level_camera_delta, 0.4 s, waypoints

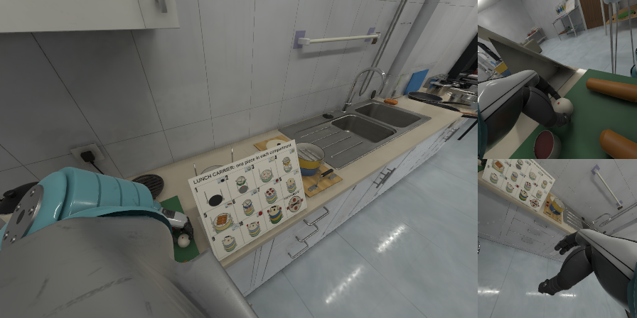R 566 303 -100, 0 100 0, -11 0 99, 78, tips 15 0 124, 24 93 126, 6 93 126. L -194 592 273, 13 97 -18, -98 10 -18, 22, tips 15 -20 124, 15 -70 125, 7 -44 71. Base. Head 49 40. Camera 627, 0 64 77, 100 0 0

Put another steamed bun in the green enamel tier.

R500500500500500500501t500500500i500500500m500501500 L500488502500499500485t500495499i500504499m500500497 B500500500 E500500
